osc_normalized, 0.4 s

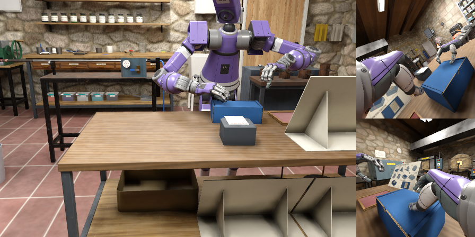R 536 -103 106, 11 80 -59, 81 27 52, 40, tips 14 19 125, 21 75 125, 4 74 125, -13 75 122. L 499 103 173, 46 -43 -78, -57 53 -63, 56, tips 15 -11 124, 21 -82 125, 4 -82 125, -13 -82 121. Base. Camera 1886 -407 416, -96 6 -29, 6 100 1

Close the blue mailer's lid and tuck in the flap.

[-0.033, -0.093, 0.191, 0.000, 0.000, 0.000, 0.09, 0.007, 0.001, -0.001, 0.000, 0.000, 0.000, 0.000, 0.000, 0.000, 0.000, 0.000, 0.000, 0.235, 0.444, -0.004, 0.152, 0.167, 0.040, -0.16, 0.000, 0.000, 0.000, 0.000, 0.000, 0.000, 0.000, 0.000, 0.000, 0.000, 0.000, 0.000, 0.000, 0.000, 0.000]
